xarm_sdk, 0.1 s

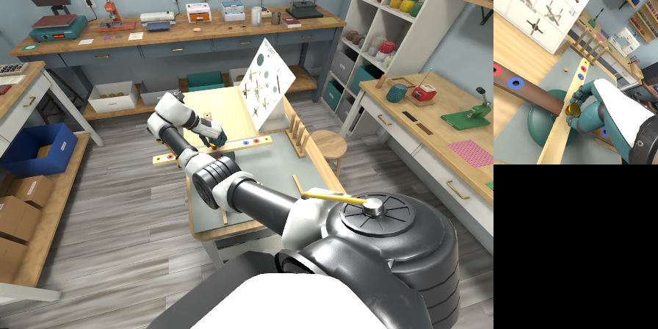R 567 -274 107, 0 0 -100, -42 -91 0, 24, tips 16 28 124, 24 67 125, 6 67 125, -10 43 56, -22 42 51. Base. Head -37 52. Camera 54 -48 668, 49 -37 -79, -60 -80 0
arm.set_servo_cartesian([567.0, -274.0, 107.3, -179.7, 0.0, -24.7])
arm.set_gripper_position(214)
arm.move_thumb(15.8, 27.6, 124.1)
arm.move_index(24.5, 66.7, 125.2)
arm.move_middle(6.5, 66.9, 124.8)
arm.move_ring(-9.7, 42.9, 55.9)
arm.move_little(-21.6, 41.5, 51.4)
base.move(0.0, 0.0, 0.0)
head.move(-37.2, 51.6)

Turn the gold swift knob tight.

arm.set_servo_cartesian([566.7, -274.6, 108.8, -179.6, 0.0, -30.7])
arm.set_gripper_position(82)
arm.move_thumb(18.8, 46.6, 118.0)
arm.move_index(22.6, 56.2, 122.2)
arm.move_middle(6.1, 58.5, 121.8)
arm.move_ring(-9.9, 42.3, 56.1)
arm.move_little(-21.2, 41.5, 51.3)
base.move(0.0, -0.1, 0.0)
